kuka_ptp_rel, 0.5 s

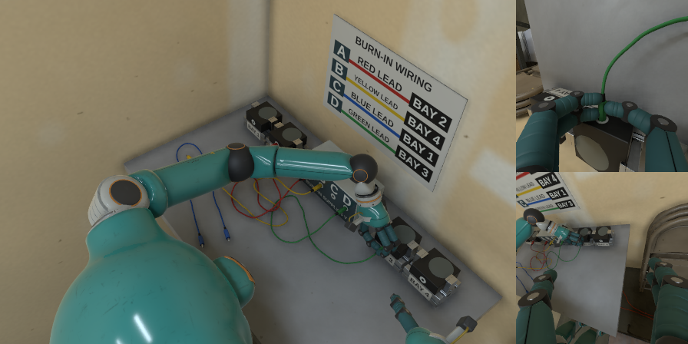R joints 99 134 -68 139 -57 46 -70, 358 -314 301, 63 38 -68, 25 -93 -28, 126, tips 0 -75 146, 12 74 147, -12 74 147. L joints 81 26 -52 66 85 -76 -42, 558 -55 51, -1 -48 -88, 3 88 -48, 3, tips 0 12 129, 12 -8 130, -12 -10 131. Torso joints 468. Base. Camera -120 -468 1148, 40 55 -74, 81 -59 0

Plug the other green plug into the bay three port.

R: PTP_REL {A1 0.03, A2 0.05, A3 0.00, A4 0.02, A5 0.04, A6 0.01, A7 -0.03}
L: PTP_REL {A1 -0.05, A2 0.04, A3 -0.01, A4 0.31, A5 -0.08, A6 0.00, A7 0.25}
L: GRIP(17.1)
L: SET_thumb({thumb_x 0.0, thumb_y 19.3, thumb_z 8.9})
L: SET_index({index_x 0.0, index_y -20.4, index_z 6.6})
L: SET_middle({middle_x 0.0, middle_y -18.9, middle_z 6.6})
SET_base({forward -0.3, left 0.0, turn_left -0.02})
